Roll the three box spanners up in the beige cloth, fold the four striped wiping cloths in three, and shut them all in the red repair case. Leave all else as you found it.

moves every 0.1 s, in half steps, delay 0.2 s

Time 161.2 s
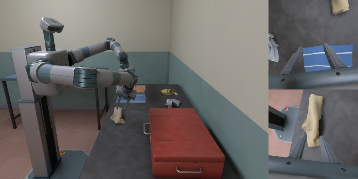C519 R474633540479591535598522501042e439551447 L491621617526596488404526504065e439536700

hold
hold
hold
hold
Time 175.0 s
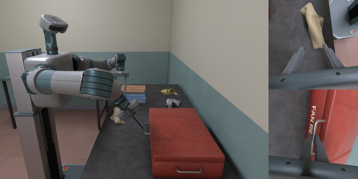C519 R513636474561579497579439497010e467547399 L471621585499597474400500504059e434582674

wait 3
R499488498
R500474500501500497500
R502460499
R504448499500502493500
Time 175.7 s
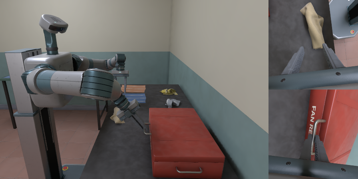C519 R514635474561579498579439498010e466546398 L471621585499597474400500504059e434582674

R507436500500502493500
R512424499500502490500e487454495
R516416499e483446497
R521414498500500490500e482448498
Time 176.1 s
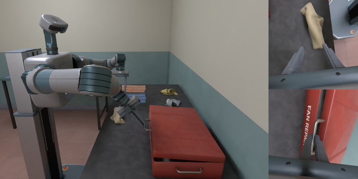C519 R515625474564577497577436498010e464541397 L471621585499597474400500504059e434582674

R525414498500502490500e482452495
R529414497500502490500e482456495
R535416498500502490500e484458498
R537416497500502490500e483460500
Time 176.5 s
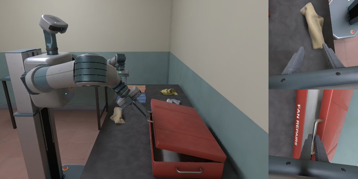C519 R518613473567574498574433498010e461532396 L471621585499597474400500504059e434582674

R541418496501500487500e484466501
R544420497500500486500
R547424497499500484500
R547428497499502484500
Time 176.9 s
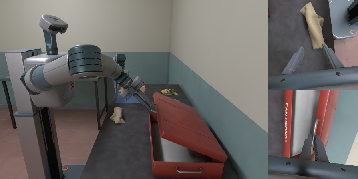C519 R524599473571570498570429498010e458525396 L471621585499597474400500504059e434582674

R534450496
R518472498
R504490499501500497500
hold
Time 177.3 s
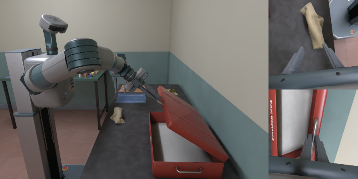C519 R531589473576565497565424498010e457522396 L471621585499597474400500504059e434582674

hold
hold
R525468498500500493500
R553438496500500486500e497482507
R577416496499500481500e498478511
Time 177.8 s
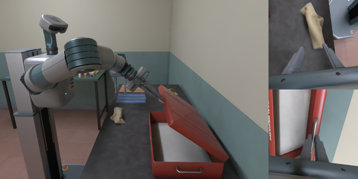C519 R532587473577564497564423498010e457522396 L471621585499597474400500504059e434582674

R586414495500500478500e502482513
R590420494500500478500e507492514
R596424495500500478500e513494520
R599430493498500479500
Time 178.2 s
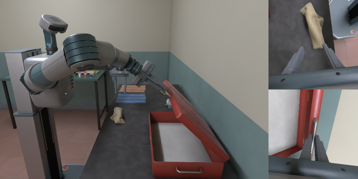C519 R546574472583555497555417498010e457518398 L471621585499597474400500504059e434582674

R602436494498500479500
R605442494499500481500
R606448493498500482500e531510535
R609456494499498484500e533508541
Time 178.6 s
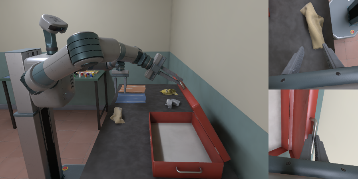C519 R562564472588547496547412498010e460519402 L471621585499597474400501504059e434582674

R611462492497498485500e538514545
R608470495497498485500e539520546
R602478494498500487500
R593486495498500487500
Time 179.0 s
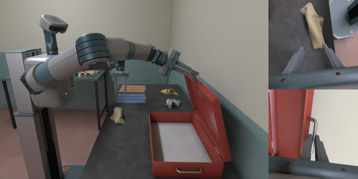C519 R584556471592539496539408498010e466520409 L471621585499597474400500504059e434582674

R586490495498500487506
R578494493498498489500
R567498496498498489500
R543498495
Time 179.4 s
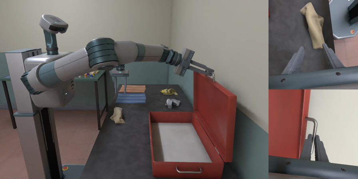C519 R598555471594534496534406498010e472525417 L471621585499597474400500504059e434582674

hold
hold
hold
hold
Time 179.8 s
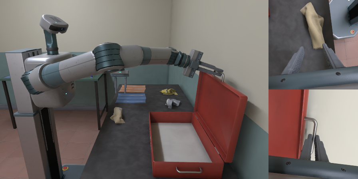C519 R605555470595531496531405498010e474528420 L471621585499597474400500504059e434582674

hold
R515498497499500498500
R529500497499500496500
R538500496498500494500
R537500497
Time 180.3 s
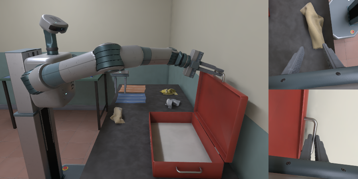C519 R608555470595530496530405498010e475529421 L471621585499597474400500504059e434582674

R531500496498500494500
R527500496e515514529
R518500498e510512522
Re506506515
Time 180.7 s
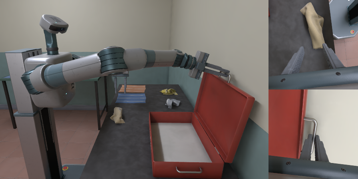C519 R614556470596528496528404498010e478532426 L471621585499597474400500504059e434582674

R499496498
R496494498499498498500
hold
hold
hold
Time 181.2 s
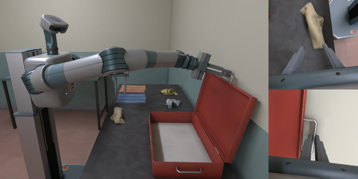C519 R616556470596527496527404498010e478532427 L471621585499597474400500504059e434582674

hold
hold
R496496498499500498510
hold
hold
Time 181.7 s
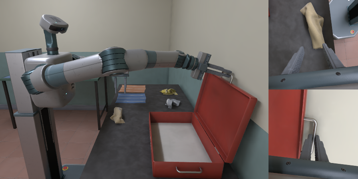C519 R616556470596527496527404498020e478532427 L471621585499597474400500504059e434582674

hold
R499502498500500500504
hold
R492496498
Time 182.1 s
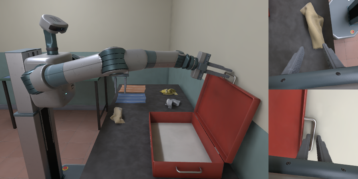C519 R616556470596527496527404499024e478532427 L471621585499597474400500504059e434582674

R480492499
R470490499
R466490499
R466490499
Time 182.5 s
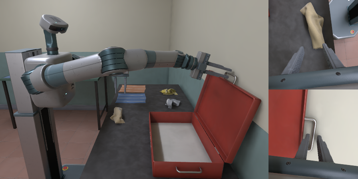C519 R614555470596527496527404499024e477531425 L471621585499597474400500504059e434582674

R466490499
R457486500
R441482502e478480467
R425478503e470472460
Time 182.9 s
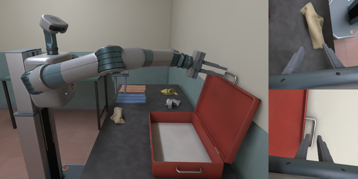C519 R608554470596527496527404499024e475530421 L471621585499597474400500504059e434582674

R415476500e469472458
R428478501e472476466
R456486499
R482494498
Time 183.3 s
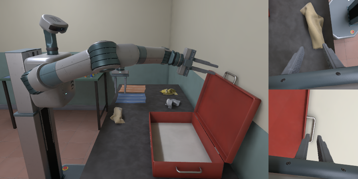C519 R595550471596526496526404499024e470525413 L471621585499597474400500504059e434582674

hold
hold
hold
hold
